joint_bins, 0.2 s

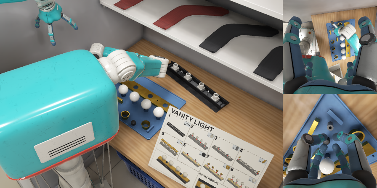R joints 16 54 -33 127 55 -100 128, 311 -304 75, -1 0 -100, 26 -97 0, 19, tips 0 -16 123, 16 0 123, 0 17 123, -17 0 123. L joints 155 22 -92 88 136 -67 -122, 272 -140 510, 32 -19 -93, 78 -50 37, 126, tips 0 73 123, 73 0 123, 0 -73 123, -73 0 123. Torso joints 558. Base. Camera -698 70 1157, 58 -36 -73, -51 -86 2

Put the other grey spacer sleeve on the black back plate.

128 127 127 127 126 129 127 41 128 126 128 130 128 129 128 129 128 127 128 128 128 128 128 128 128 128 128 255 128 128 128 128 128 128 128 128 128 128 128 128 128 128 128 128
